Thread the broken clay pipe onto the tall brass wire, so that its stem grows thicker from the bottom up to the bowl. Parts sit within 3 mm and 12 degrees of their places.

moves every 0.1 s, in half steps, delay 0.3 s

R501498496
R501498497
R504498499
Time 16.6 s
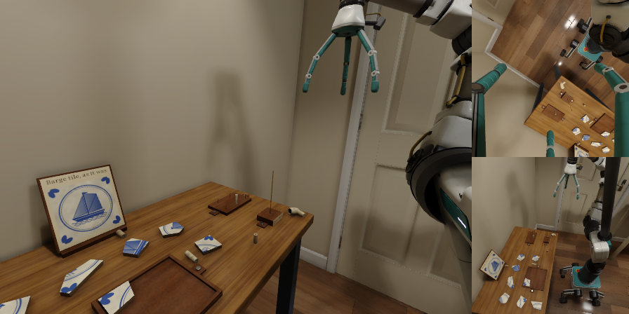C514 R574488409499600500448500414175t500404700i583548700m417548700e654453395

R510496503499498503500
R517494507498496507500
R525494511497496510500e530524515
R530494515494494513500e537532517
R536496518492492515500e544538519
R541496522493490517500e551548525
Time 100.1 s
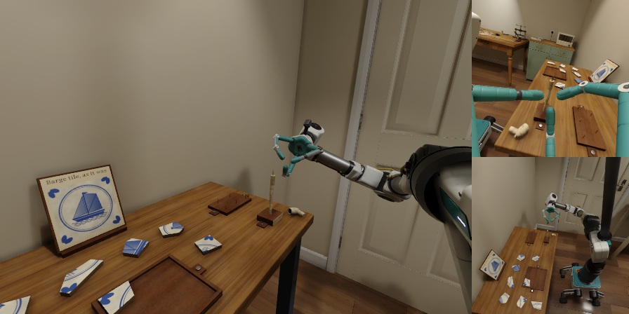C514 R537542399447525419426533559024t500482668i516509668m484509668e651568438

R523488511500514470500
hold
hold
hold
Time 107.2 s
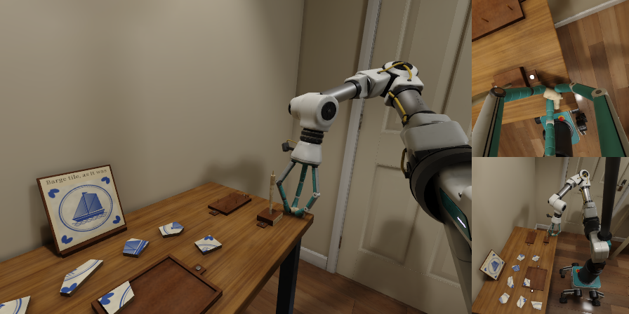C514 R544573392484599497598516509019t500485698i514508698m485508698e631476434

R499482498
R499462498
R497432497499494503500
R496412495495486510500
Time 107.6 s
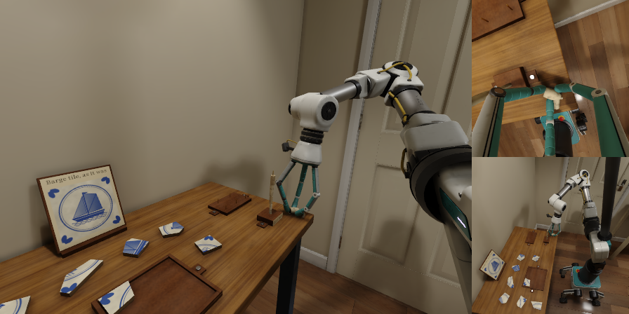C514 R544573392484599497598516509019t500485698i514507698m485508699e631476434

R496412495488468521500i489496496m513494495
R497424497484450535500
R497440499481438544500
R496446499484432552500
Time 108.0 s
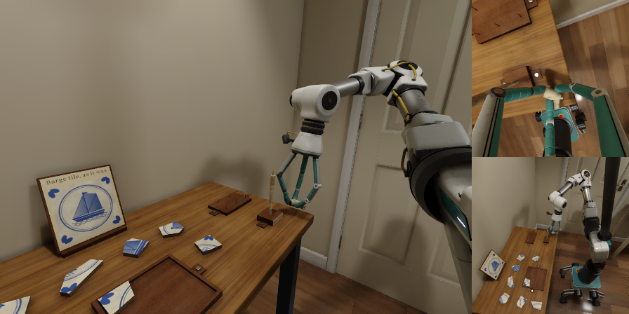C514 R543565392483598495598518511019t500485698i514507698m485508699e634476434

R495450497487434555500
R492450496491436560500
R490452495492438564500
R490452495495442567500
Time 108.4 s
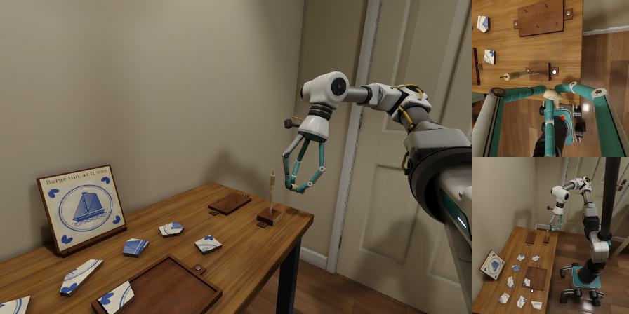C514 R542554391466592479584540537019t500485698i514508698m485508698e648497440

R489454493498444570500
R489454493502448573500t500505499i488497496m514495495
R489454493502454575500e516640480
R489456493504458579500
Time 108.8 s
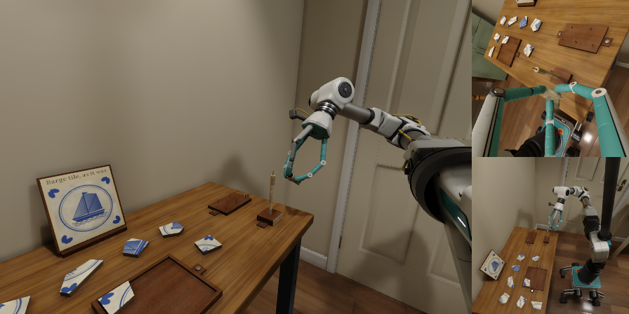C514 R539545389448575459549565558019t500485698i514508698m485508698e656523443

R489456493506464580500
R487458492507468584500
R484462491509472583500
R483470489509476582500
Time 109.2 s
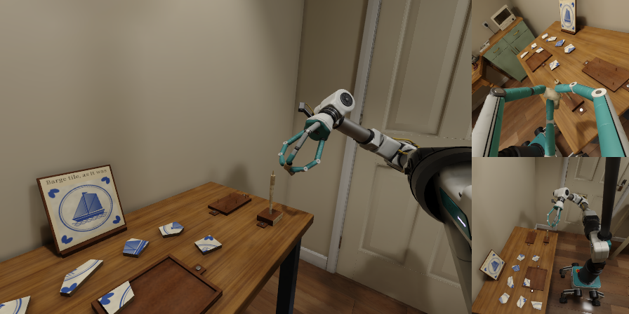C514 R536536388435551444502575566019t500485698i514508698m485508698e658545441

R478484486509484569500e463624460
R475500483507490552500
R474516479504496530500
R475526481
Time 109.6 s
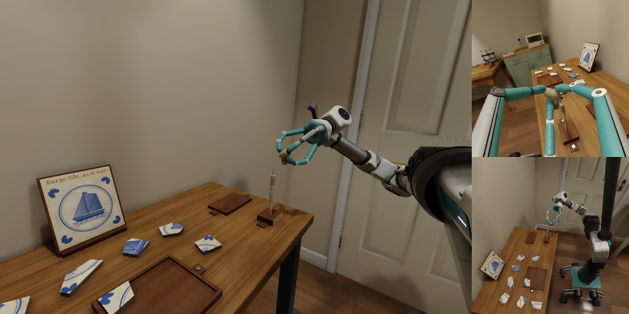C514 R534528386428522434458563566019t500485698i514508698m485508698e656567436

R483522487
R491514492501500502500
hold
hold
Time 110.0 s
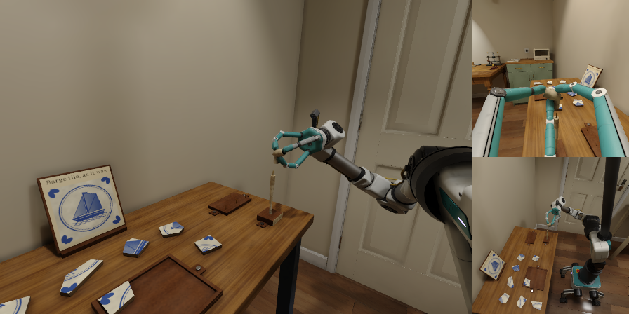C514 R530529384428507431442549565019t500485698i514508698m485508698e651580432

Rm515496495
hold
R501500497m514495495
R501504496i487496496
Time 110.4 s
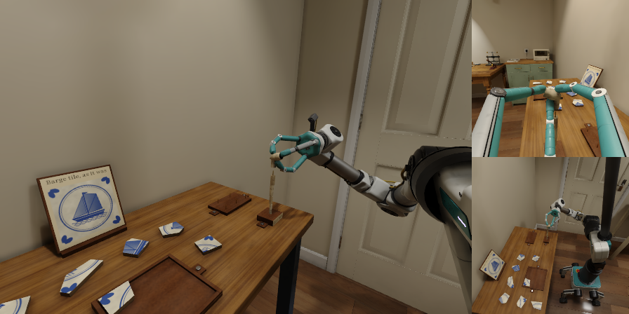C514 R528531383428506431442549565019t500485698i514508698m485508698e651581431

R501508496
R499510496502500499500
R499510498t500504499
hold
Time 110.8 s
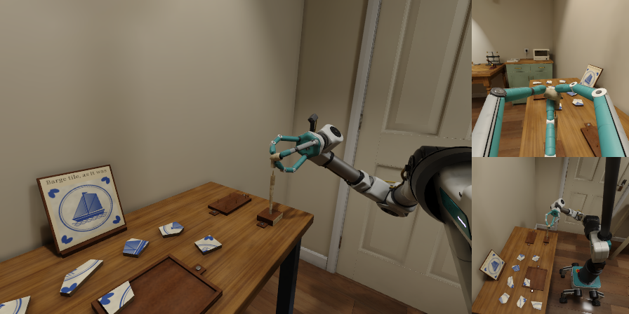C514 R529531383428507431442549565019t500485698i514508698m486508698e651582430

R501506497
hold
R501504496m515495495
R501504496
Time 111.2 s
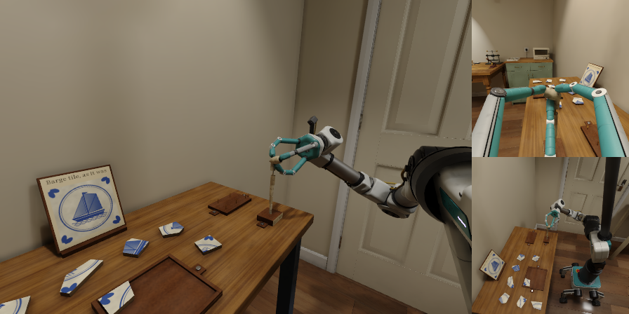C514 R528533383428507431442549566019t500485698i514508698m486508698e651583430

R501506496
R501506497
R499506498
R499506498
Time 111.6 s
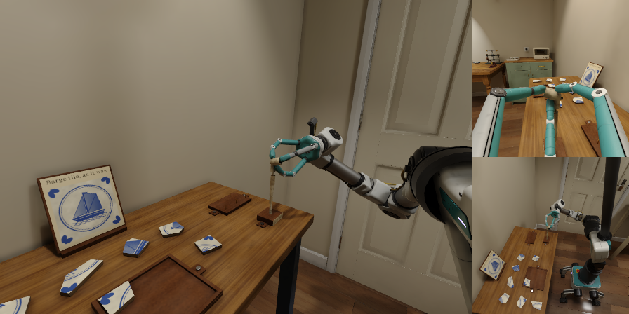C514 R528534383428507431442549566019t500485698i514508698m486508698e651583429

R499506498
R501506497
hold
hold
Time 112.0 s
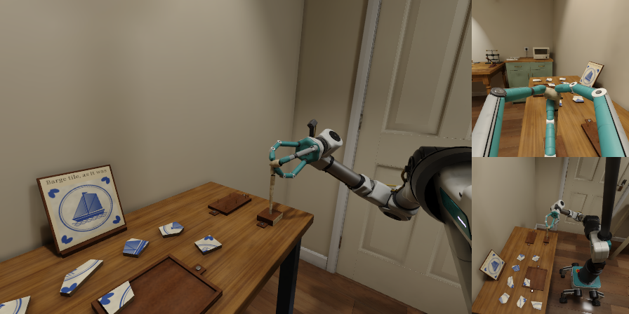C514 R528536383428507431442549566019t500485698i514508698m486508698e651584428

hold
Rt500503499i489497496m513496495
Rt500501500i495499499m505498499
Rt500499500i501500500m499500500
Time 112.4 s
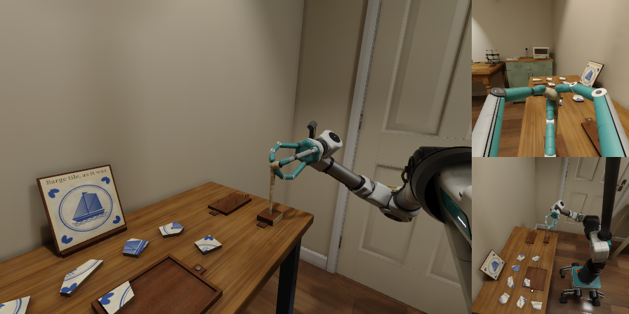C514 R528537383428507431442549566019t500485698i514508698m486508698e652585427

Rt500499500i501501500m499501500
Rt500498500i501501500m499501500
Rt500498500i501501500m498501500
Rt500495500i503503500m496503500
Rt500491500i507505500m492506500
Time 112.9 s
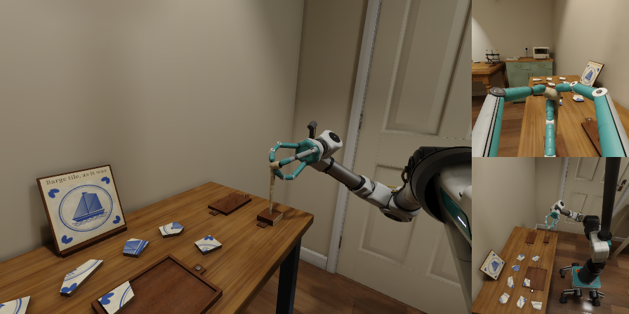C514 R529537383428507431442549566022t500483698i516508698m484508699e652585428

Rt500492501i507504501m494505501
Rt500495501
Rt500497501i503501501m497502501
R511496507t500492500i507504500m492505500
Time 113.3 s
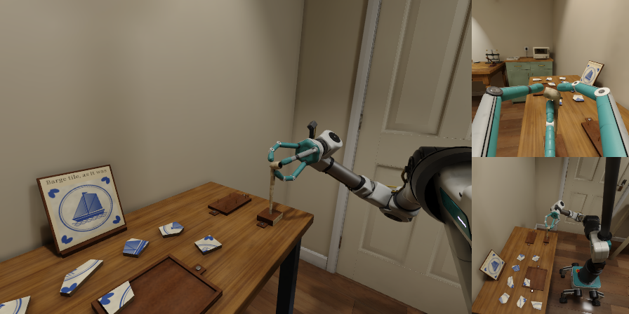C514 R529537383428507431442549566033t500477698i520512699m479511699e652585428

R524494519t500488500i511506500m486509500
R543484538t500489500i510506500
R558470552m495503500
R564454558t500498500i502501500m501500500e522496490
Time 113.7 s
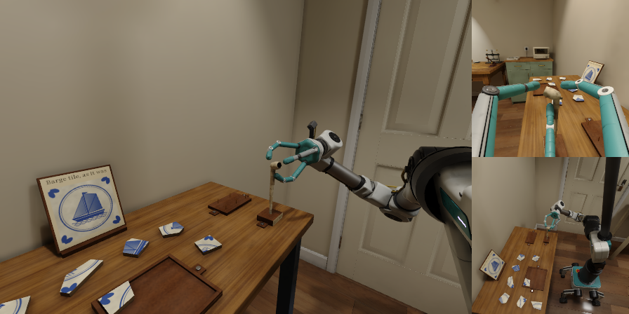C514 R529537383428507431442549566048t500469700i526515700m473515700e652585427

R566442558e517486501
R554444547m501499500e513482506
R541454535e507486508
R525470519e502492506
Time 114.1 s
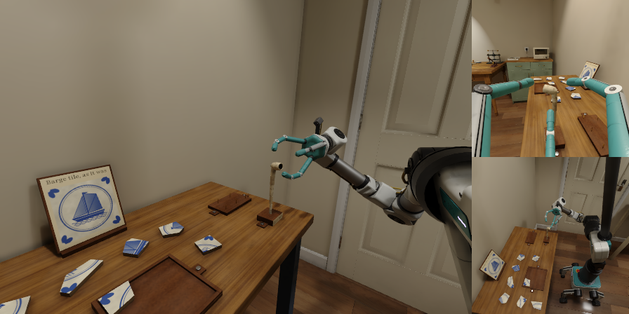C514 R537533391428507431442549566071t500459700i536521700m463522700e655586425

Re501498502
R504492501
hold
hold
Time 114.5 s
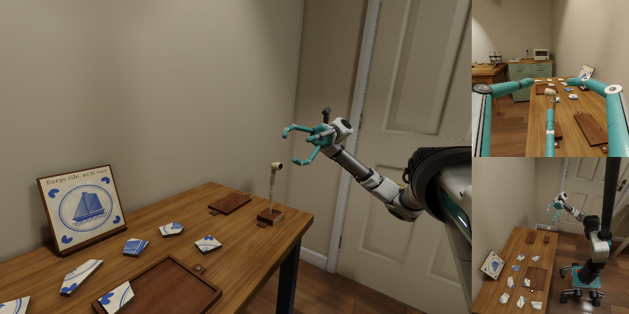C514 R544526398428507431442549566070t500458700i536521700m464521700e656583426

hold
hold
hold
hold
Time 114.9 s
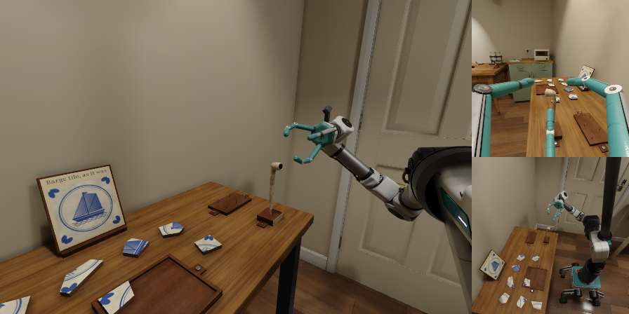C514 R545525398428507431442549566070t500458700i536521700m464521700e656583426

hold
hold
hold
hold
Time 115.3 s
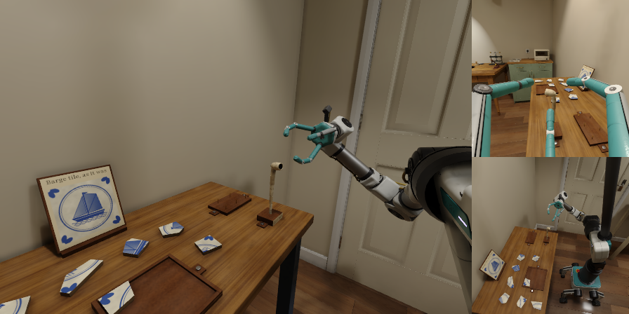C514 R545525398428507431442549566070t500458700i536521700m464521700e656583426

hold
hold
hold
hold
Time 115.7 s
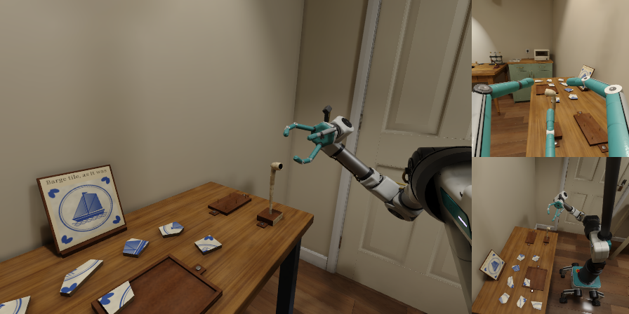C514 R545525398428507431442549566070t500458700i536521700m464521700e656583426

done
